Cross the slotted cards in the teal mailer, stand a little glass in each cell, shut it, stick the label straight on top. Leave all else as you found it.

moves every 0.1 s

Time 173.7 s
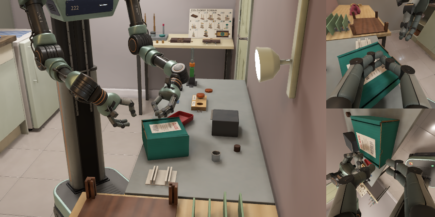C524 R468643559557570543431569479024t500479645i512520646m488520646e388594598 L496645574462542418409500542000t500506644i512498646m488498646e472602685

hold
hold
hold
L495502497500502500500
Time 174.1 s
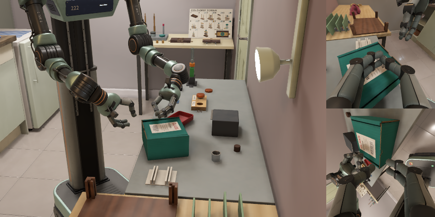C524 R468643559557570543431569479024t500479645i512520646m488520646e388594598 L496645574461542418410500543000t500506644i512498646m488498646e472602685

L491505492500506500500
L487508487500510500500
R500499500 L486510486500512500500
L488510490500509500500
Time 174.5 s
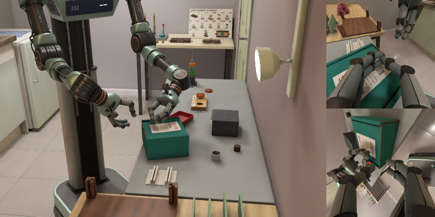C524 R468643559557570543431569479024t500479645i512520646m488520646e388594598 L491649569450542424417500555000t500506644i512498646m488498646e476598676

L493509495500505500500
L496509499
L499507501
L500504502
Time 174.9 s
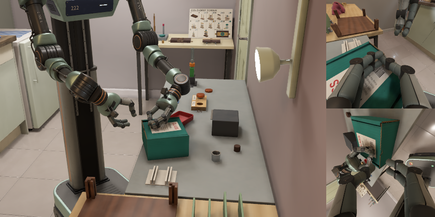C524 R468643559557570543431569479024t500479645i512520646m488520646e388594598 L489653568448542426418500558000t500506644i512498646m488498646e479595671

L500502502
L500498502
L502494503500499499500
L514491504500495500500
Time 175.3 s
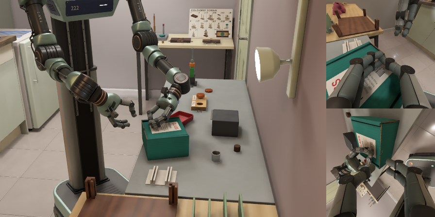C524 R468643558557570543431569479024t500479645i512520646m488520646e388594598 L490652568449542425417500556000t500506644i512498646m488498646e478596672

L528490506500492500500
L534492507500490500500
L535496507500490500500
L532500507500490500500
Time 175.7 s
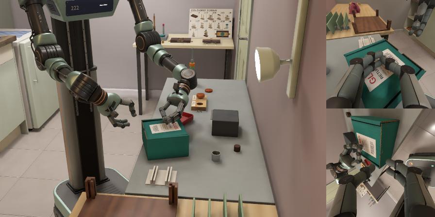C524 R468643559557570543431569479024t500479645i512520646m488520646e388594598 L505650570460542419410500544000t500506644i512498646m488498646e482597677

L526504505500492500500
L515507504499495500500
L504506502
L499503501
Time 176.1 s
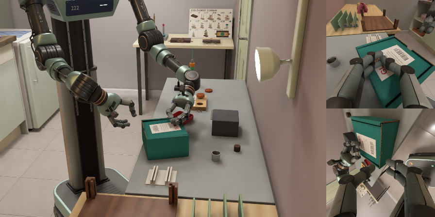C524 R468643559557570543431569479024t500479645i512520646m488520646e388594598 L511652571465541416408500538000t500506644i512498646m488498646e485596678

hold
L499498501
L499494502
L503489510
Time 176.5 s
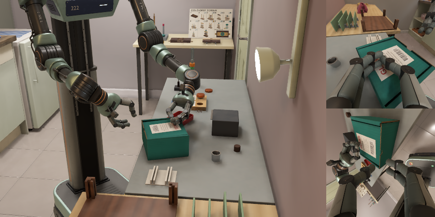C524 R468643559557570543431569479024t500479645i512520646m488520646e388594598 L511651572465542416408500538000t500506644i512498646m488498646e485596678

L506487518
L504492515
L501496507
L500498501
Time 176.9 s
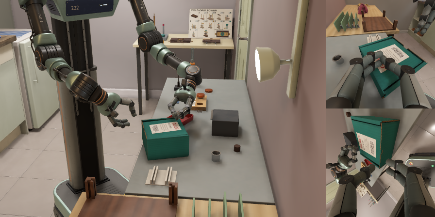C524 R468643559557570543431569479024t500479645i512520646m488520646e388594598 L513648577465542416408500538000t500506644i512498646m488498646e484598684

hold
hold
hold
hold
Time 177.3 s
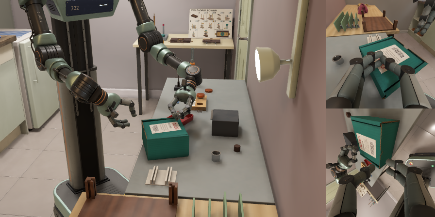C524 R468643559557570543431569479024t500479645i512520646m488520646e388594598 L513648576465542416408500538000t500506644i512498646m488498646e484598684

L498498501
hold
hold
hold
R498496500t500491500i500509500m500509500 L502495506t500501500i500498500m500498500
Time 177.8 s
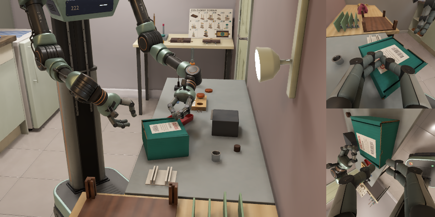C524 R468643559557570543431569479024t500479645i512520646m488520646e388594598 L513648577465542416408500538000t500506644i512498646m488498646e484598684

R497493499t500489500i500511500m500511500 L504491512t500511501i500488501m500488501
R496491499i500509500 L506486520t500521501i500476501m500479501
R495488499 L509481524t500522501i500480500m500476501
R495487498 L510481526t500515500i500482500m500482500
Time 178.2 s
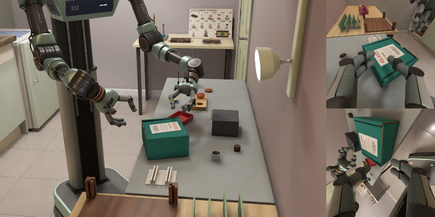C524 R466638557557570543431569479045t500468645i512530646m488530646e386594597 L517641585465542416408500538033t500527646i512477647m488477647e485600692

R495489498 L509482524
R496492498 L507486518
R497494499 L504490511m500498500
L501495506
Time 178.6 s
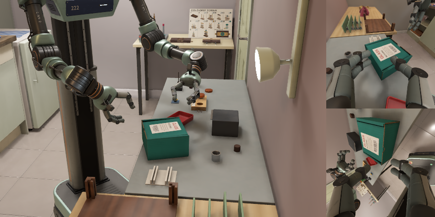C524 R465635557557570543431569479045t500468645i512530646m488531646e385594597 L520636592465542416408500538044t500531645i512470647m488470647e487601700

hold
L499499501
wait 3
R499499500
hold
hold
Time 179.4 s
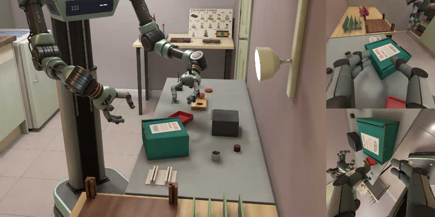C524 R465636556557570543431569479045t500468645i512530646m488531646e385594596 L519636592465542416408500538044t500531645i512469647m488470647e487601700

hold
hold
hold
hold
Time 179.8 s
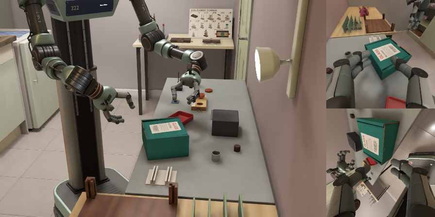C524 R465636556557570543431569479045t500468645i512530646m488531646e385594596 L519636592465542416408500538044t500531645i512469647m488470647e487601700

hold
hold
hold
hold
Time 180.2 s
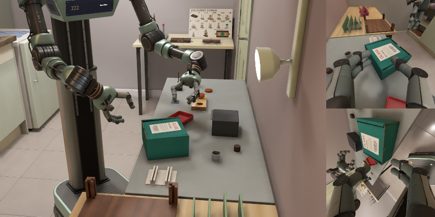C524 R465636556557570543431569479045t500468645i512530646m488531646e385594596 L519636592465542416408500538044t500531645i512469647m488470647e487601700

done
